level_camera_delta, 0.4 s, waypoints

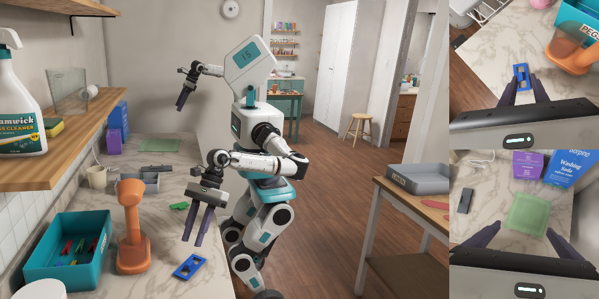R -265 415 1868, -44 89 -9, -19 0 98, 128. L -85 585 808, -29 84 -46, -86 -1 52, 36. Base. Camera 666, 1 34 94, 100 -2 0

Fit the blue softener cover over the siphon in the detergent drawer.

R500500500 L509531483499496499500 B500500500
